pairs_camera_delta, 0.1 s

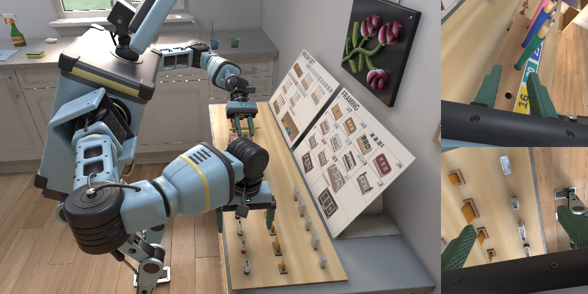R 60 193 795, 2 83 56, -100 6 -5, 110. L 92 -51 1171, 13 91 -39, -97 3 -25, 36. Base. Camera 1559, -2 -83 -55

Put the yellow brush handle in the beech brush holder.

R: position x=+0 y=+0 z=+0 | L: position x=+5 y=-14 z=+23 rotation rx=+8.3 ry=-13.1 rz=+3.1 | base forward=+0 left=+0 turn_left=+0.0
